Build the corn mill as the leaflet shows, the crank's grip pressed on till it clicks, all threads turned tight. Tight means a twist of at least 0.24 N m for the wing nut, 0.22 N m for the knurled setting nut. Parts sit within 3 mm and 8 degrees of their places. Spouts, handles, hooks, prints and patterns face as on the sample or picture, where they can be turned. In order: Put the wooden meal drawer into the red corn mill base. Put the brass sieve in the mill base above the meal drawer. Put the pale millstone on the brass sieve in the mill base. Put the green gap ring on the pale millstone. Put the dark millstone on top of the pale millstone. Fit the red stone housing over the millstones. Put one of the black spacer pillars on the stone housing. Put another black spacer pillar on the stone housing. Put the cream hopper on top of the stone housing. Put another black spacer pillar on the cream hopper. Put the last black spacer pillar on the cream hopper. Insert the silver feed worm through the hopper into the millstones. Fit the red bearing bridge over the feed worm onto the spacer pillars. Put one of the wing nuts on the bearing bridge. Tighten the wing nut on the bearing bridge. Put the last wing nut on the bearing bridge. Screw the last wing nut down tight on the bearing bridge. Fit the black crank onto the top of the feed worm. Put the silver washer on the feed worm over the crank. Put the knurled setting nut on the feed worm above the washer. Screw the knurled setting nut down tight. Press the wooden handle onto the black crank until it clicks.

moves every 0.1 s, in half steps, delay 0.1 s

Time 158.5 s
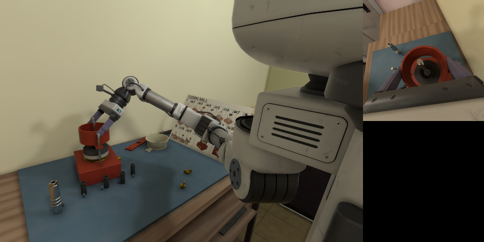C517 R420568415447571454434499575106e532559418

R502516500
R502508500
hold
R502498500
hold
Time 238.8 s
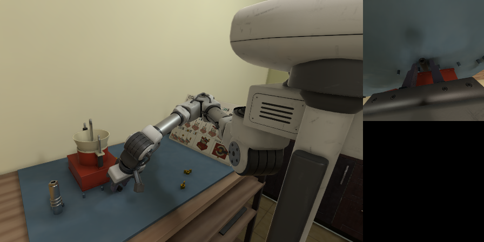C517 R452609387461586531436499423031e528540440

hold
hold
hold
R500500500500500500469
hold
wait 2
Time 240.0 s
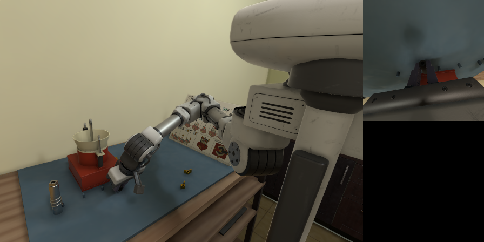C517 R452608387461587531437499423015e528540440

R500458500
R500452500e510478500
R500458500e506484498
R500474500
R500486500
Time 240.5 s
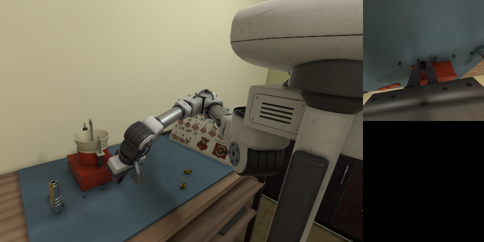C517 R452599387461587531437499423015e529535439

R500496500
hold
hold
R500490500496510496500
R502480502492522492500
R500470502488536488500
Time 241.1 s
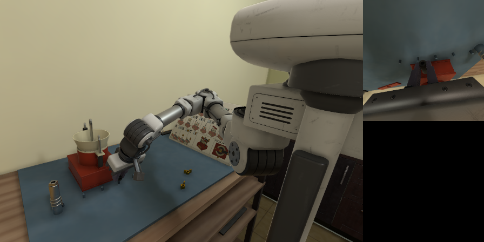C517 R452597387464588531433499426015e528534439

R502466502482546484500
R502462500476556484500
R502458498472564484500
R502458498468568486500
R500460496466570490500e502478496
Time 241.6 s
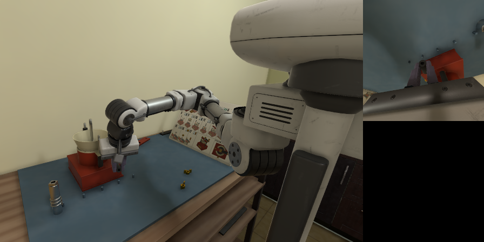C517 R452588387489596524407499463015e522532437

R498462496466570496500e514474498
R496462494466570500500e520486502
R494464492464568504500
R492464494464568508500
R490462496466570512500
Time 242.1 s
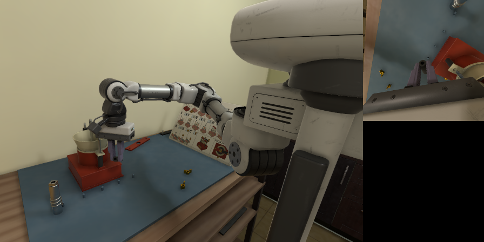C517 R451578386498600496403499524015e528531438

R490462496470570516500
R488464498472570520500
R486464500474568522500
R484462502476568526500
R482460504478570530500
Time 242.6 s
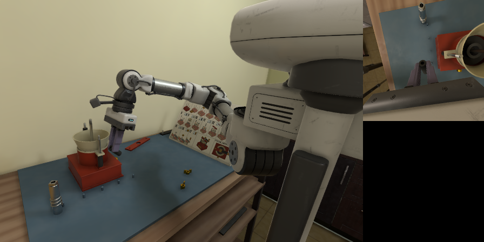C517 R448568385474594478434499575015e542532441

R482460506482570532500
R482460510486570532500
R480458512492570534500e538468492
R480458516496570536500e520472492
R480456518500570536500e500460488
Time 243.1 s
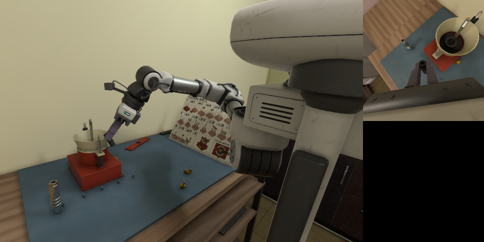C517 R444558387439579494489499599015e554527440

R478456522504570534500
R472462526508570534500e444446482
R466470530512568532500e408480490
R464486530514560528500e392502492
R468502530512550522500e396520492
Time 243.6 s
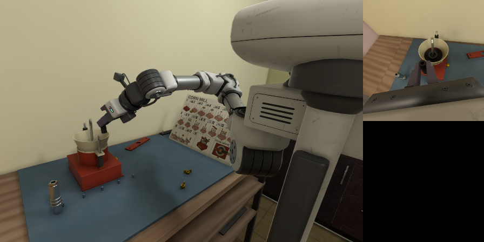C517 R437549393428558538546499589015e538519437

R478518520508532514500e430520496
R488528510e466518500
R496522504e490510500
R500512500
R500504500
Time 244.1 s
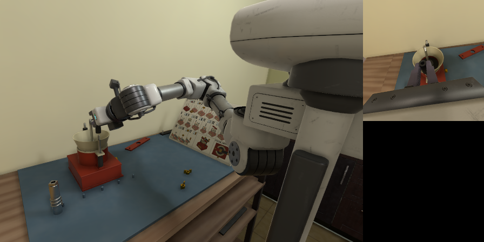C517 R433553397432550553562500579015e529522436

hold
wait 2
R500502498
R500504498
R500508498
R500510500
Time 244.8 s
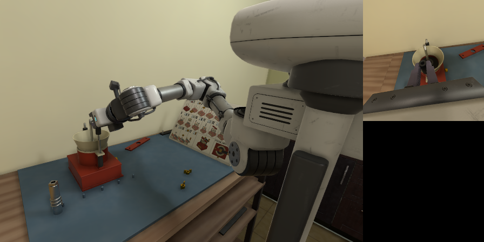C517 R433554397432550553561500579015e529523436

R500512500
R500514500502500500500
R500514498
R500512498
R500512500
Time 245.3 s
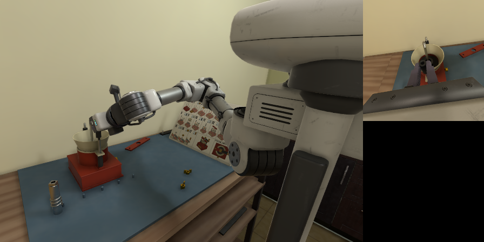C517 R433557396432550554561499579015e528524436

R500512502
R500512500
R500512500
R500512500
R500500500
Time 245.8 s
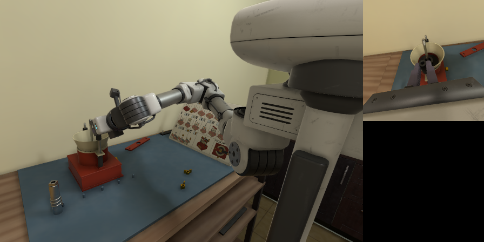C517 R433559397431549554562499579015e528525437

hold
hold
hold
hold
hold
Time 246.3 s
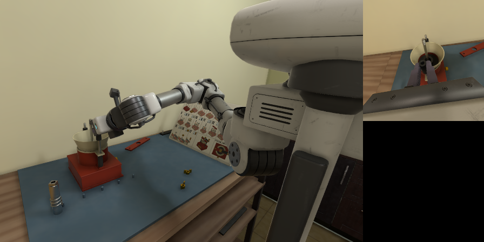C517 R433559397432550554561499579015e528525437

R498502500
R496502502500500502500
R494500502
R494500502
R492500502
hold
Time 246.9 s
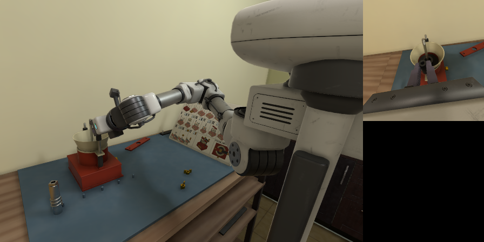C517 R433559397432550554562499579015e527525436

R494502502
R498504502
hold
R500506502
hold
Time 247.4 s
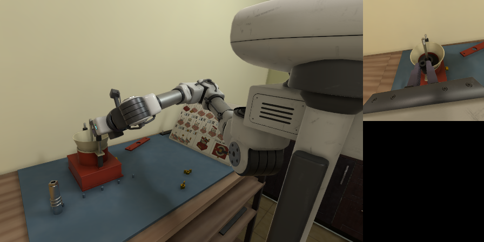C517 R433560397432550553561500579015e528525437

hold
R498500500
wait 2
R498512500
R498526502
R498542502
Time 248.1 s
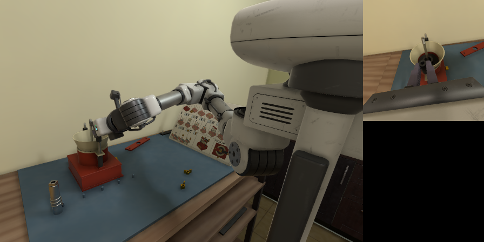C517 R433562397432550554561500579015e527526437

R498548502
R498544500
R498534500
R498522502
R498512502
